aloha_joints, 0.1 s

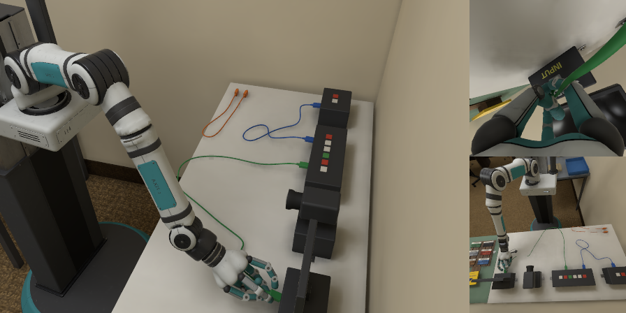R joints 20 66 84 -37 -27 20, 799 -190 46, 80 1 -60, 59 3 80, 48, tips 0 28 100, 5 7 143, 20 28 147, -20 28 147, -4 7 144. Torso joints 757. Base. Camera 950 -762 1012, -28 70 -66, 93 37 0
[0.343, 1.158, 1.474, -0.639, -0.479, 0.346, 0.31, 0.000, 0.028, 0.100, 0.005, 0.007, 0.143, 0.020, 0.028, 0.147, -0.020, 0.028, 0.147, -0.004, 0.007, 0.144, 0.757, 0.000, 0.000, 0.000]

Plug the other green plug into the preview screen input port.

[0.336, 1.166, 1.448, -0.638, -0.476, 0.351, 0.31, 0.000, 0.028, 0.100, 0.006, -0.013, 0.147, 0.020, 0.028, 0.147, -0.020, 0.027, 0.146, -0.008, -0.007, 0.145, 0.757, 0.000, 0.000, 0.000]
